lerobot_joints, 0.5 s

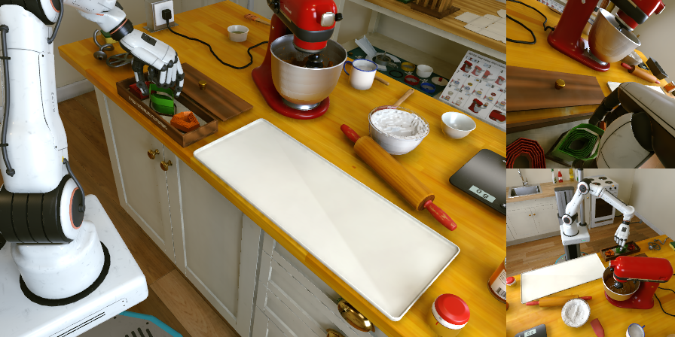R joints -57 23 95 -64 83 87, 478 406 979, 0 -1 -100, 80 -60 0, 44, tips 21 21 176, 21 111 178, 9 63 91, -15 60 81, -31 59 74. Torso joints 501. Base. Camera 39 -600 1649, 47 58 -67, 81 -58 6
{"j1.pos": -57.4, "j2.pos": 23.3, "j3.pos": 95.0, "j4.pos": -63.7, "j5.pos": 83.4, "j6.pos": 86.6, "grip.pos": 32, "thumb_x.pos": 21.5, "thumb_y.pos": 21.5, "thumb_z.pos": 176.5, "index_x.pos": 21.3, "index_y.pos": 110.9, "index_z.pos": 178.0, "middle_x.pos": 9.1, "middle_y.pos": 63.0, "middle_z.pos": 91.3, "ring_x.pos": -14.6, "ring_y.pos": 59.6, "ring_z.pos": 81.4, "little_x.pos": -30.8, "little_y.pos": 59.0, "little_z.pos": 73.9, "t1.pos": 501.1, "forward.pos": 0.0, "left.pos": 0.0, "turn_left.pos": 0.0}

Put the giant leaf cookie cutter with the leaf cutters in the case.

{"j1.pos": -56.9, "j2.pos": 23.5, "j3.pos": 94.9, "j4.pos": -62.8, "j5.pos": 82.5, "j6.pos": 85.5, "grip.pos": 21, "thumb_x.pos": 21.4, "thumb_y.pos": 28.0, "thumb_z.pos": 176.6, "index_x.pos": 21.3, "index_y.pos": 104.6, "index_z.pos": 178.0, "middle_x.pos": 9.1, "middle_y.pos": 62.5, "middle_z.pos": 92.1, "ring_x.pos": -14.7, "ring_y.pos": 59.3, "ring_z.pos": 81.7, "little_x.pos": -30.0, "little_y.pos": 58.5, "little_z.pos": 74.4, "t1.pos": 501.1, "forward.pos": -0.1, "left.pos": -0.1, "turn_left.pos": 0.0}
